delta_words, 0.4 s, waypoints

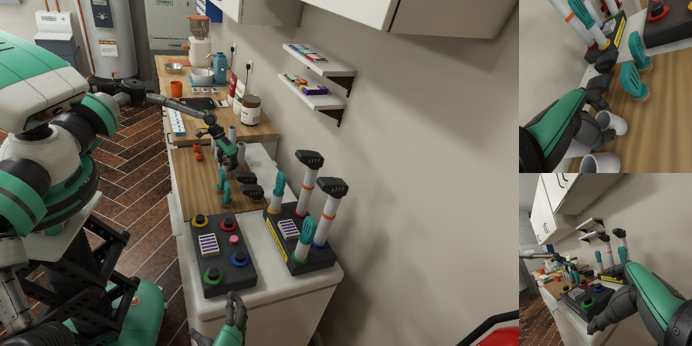R -30 679 341, -34 45 83, 72 -45 53, 96, tips 15 -12 123, 21 106 124, 4 106 125, -13 107 122, -28 104 102. L -61 781 1071, -1 100 0, -86 0 51, 31, tips 15 -23 124, 24 -68 125, 6 -71 125, -10 -40 61, -21 -40 55. Base. Camera 857, 7 60 80, 99 -12 0

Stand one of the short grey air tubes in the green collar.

R right 0t500500500 L right 1 up 43 near 4 tipaway 0 close 13t500494499i499503500m500506499r500500497l500500497 B500500500
